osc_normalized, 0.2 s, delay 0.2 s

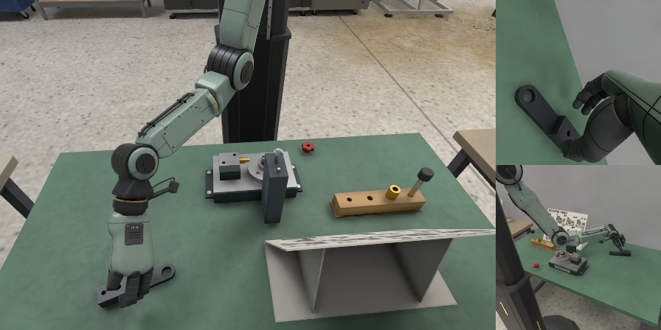R 610 -391 63, 13 -47 -87, 96 27 -1, 59, tips 20 17 149, 31 95 150, 8 95 150, -13 49 80. Base. Camera 875 -175 677, -67 11 -73, 15 99 2

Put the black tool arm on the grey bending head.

[0.000, 0.000, 0.000, 0.000, 0.000, 0.000, -0.02, 0.000, 0.000, 0.000, 0.000, 0.000, 0.000, 0.000, 0.000, 0.000, 0.000, 0.000, 0.000, 0.000, 0.000, 0.000]
